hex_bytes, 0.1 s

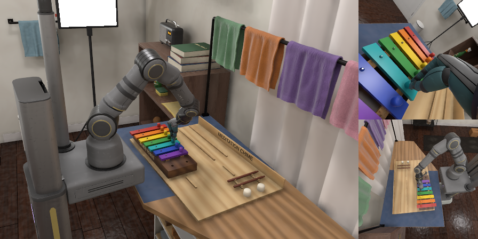R 3 738 1323, 0 100 1, -57 -1 82, 0, tips 12 32 106, 15 40 105, 5 36 62. Base. Camera 838, 2 44 90, 100 -4 0

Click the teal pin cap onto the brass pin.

7FE807785800800800FFF800800800800800800800800800800800800
